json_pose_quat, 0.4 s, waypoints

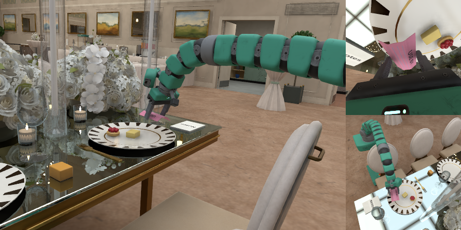R 874 -36 84, 46 -13 -88, 28 96 1, 66. Camera 241 805 334, 53 -82 -23, -83 -56 7
{"arm": {"position": [0.874, -0.036, 0.084], "rotation": [0.242, 0.138, 0.960, -0.031], "gripper": 0.066}}

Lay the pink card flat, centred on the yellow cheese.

{"arm": {"position": [0.898, 0.040, 0.061], "rotation": [0.244, 0.171, 0.954, -0.041], "gripper": 0.064}}
